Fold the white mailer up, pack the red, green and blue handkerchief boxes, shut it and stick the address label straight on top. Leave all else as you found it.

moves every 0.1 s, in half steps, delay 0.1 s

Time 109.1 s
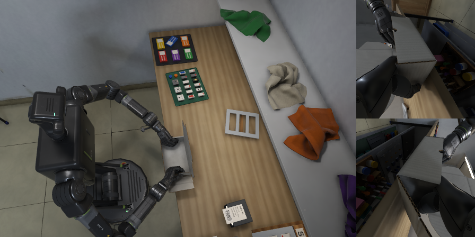C562 R522850345581556517480500598000t513541624i521554625m503553625r488552621l472550609e445803254 L510852399568572514479502598007t512464623i520442623m504442624r487442621l473441610e413801460

L499518506
L500512504
L500506502
L500502500t503490497i500502500l500502500
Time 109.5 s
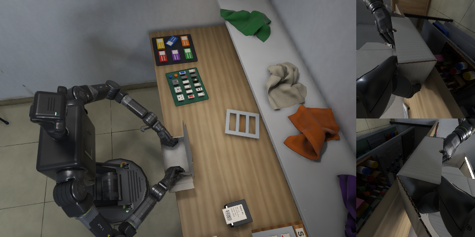C562 R522850345581556517480500598000t513541624i521554625m503553625r488552621l472550609e445803254 L510851399568572514479501598007t513464624i520442624m504442625r487442621l473441610e412801460

L500502500t502490497
L500502500t501490497
hold
Lt500489497
hold
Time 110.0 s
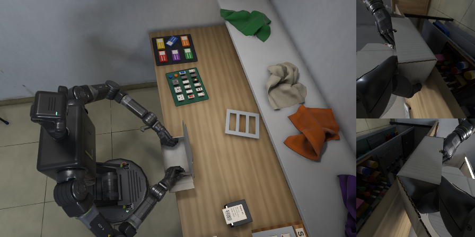C562 R522850345581556517480500598000t513541624i521554625m503553625r488552621l472550609e445803253 L510851399570570514479501598007t515464624i520442624m504442625r487442621l473442610e412801460

L502504500t500485495i500504499m500503499
Lt500484494
Lt500483494i500505499m500504499l500501499
hold
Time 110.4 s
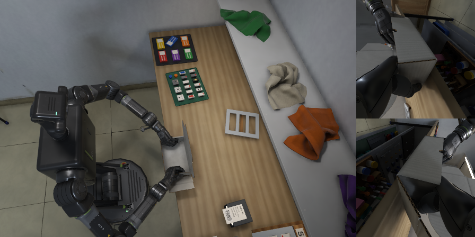C562 R522850345581556517480500598000t513541624i521554625m503553625r488552621l472550609e445803253 L510851399570570514479501598005t515463624i521444624m504443625r487442621l473443609e412801460

Lt499484494
Li500504498
Lt499483494
Lt499484494
L502504502t499486495i500503499m501502499
L501506506t498487495
L501510508i500502499l501500500
L501514508t498488496
L501518508
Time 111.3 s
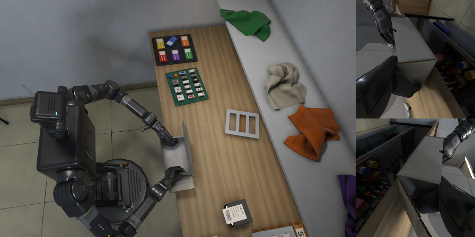C562 R522850345581556517480500598000t513541624i521554625m503553625r488552621l472550609e445803253 L510851399570570514479501598005t514463624i521443624m505443625r487442621l473442609e412801460

L501522508t498489496
L501526510l500499500
L501530510
L501532512t503489497i500502500l499500500
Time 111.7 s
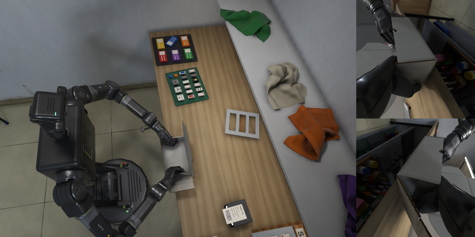C562 R522850345581556517480500598000t513541624i521554625m503553625r487552621l472550609e445803254 L510851399569571514479502598006t513464624i521443624m505443624r487442621l473442609e412801460

L501534512l499500500
hold
L501534512502504496500
hold
hold
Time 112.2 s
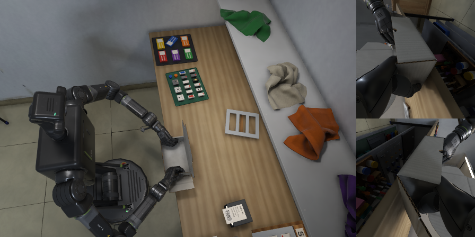C562 R522850345581556517480500598000t513541624i521554625m503553625r487552621l472550609e445803254 L510851399569571514479502598006t514464624i521444624m505443624r487442621l472442609e412801460

L499538512
L499540514
L499542514
L499544514
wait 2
L501546514
L501550514
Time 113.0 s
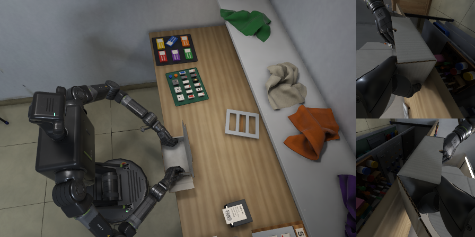C562 R522850345581556517480500598000t513541624i521554625m503553625r487552621l472550609e445803254 L510852399568572514479502598006t513464624i521444624m505443624r487442621l472442609e413801460

hold
hold
L501550514
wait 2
L498550516
L498548518
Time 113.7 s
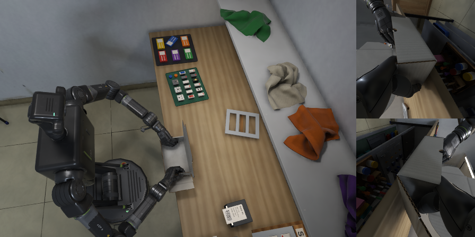C562 R522850345581556517480500598000t513541624i521554625m503553625r487552621l472550609e445803254 L510852399568572513479502598006t513464624i521444624m505443624r487442621l472442609e413801460

hold
L500548520
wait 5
L498548518t503490497i500501500
L498548516t503491498m500501500
L499550514
L497550512t503492498
L497550510i500500499
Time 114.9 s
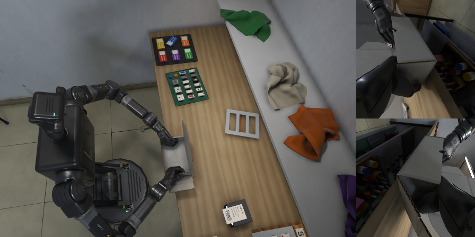C562 R522850345581556517480500598000t513541624i521554625m503553625r487552621l472550609e445803254 L510852399568572514478502598006t512464624i521443625m505443625r487442621l472442609e413801460

L497550510
Lt504492498
hold
hold
hold
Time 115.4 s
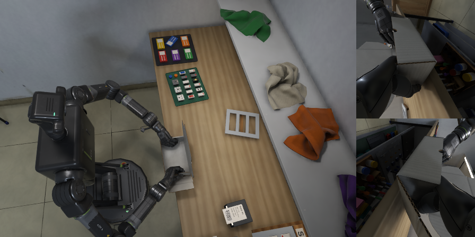C562 R522850345582555517480500598000t513541624i521554625m503553625r487552621l472550609e445803254 L509852398568573513479502598007t512465625i521443624m505443625r487443621l472442609e413801460

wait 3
L499540510t504488496i499502500m500502499
L499534510t505485495i499503499
L501528508i500504499
L501520508
L501514506t504485495
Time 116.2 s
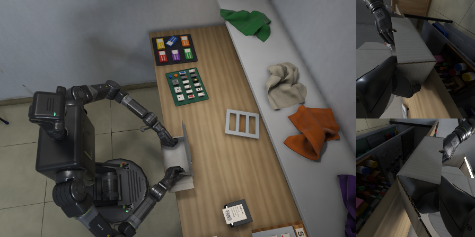C562 R522850345582555517480500598000t513541624i521554625m503553625r487552621l472550609e445803254 L509852398567573514479501598006t512465624i521444624m505443625r487443621l472442609e413801460

L502508504
L502502504
L502498502
L502498502m500503499
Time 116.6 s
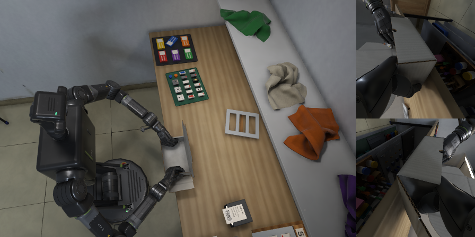C562 R522850345581556517480500598000t513541624i521554625m503553625r487552621l472550609e445803254 L510851399568572514479500598006t514464624i521444624m505443625r487443621l472442609e412801460

Lt501486495
Lt500486495
L502500502t499486495
hold
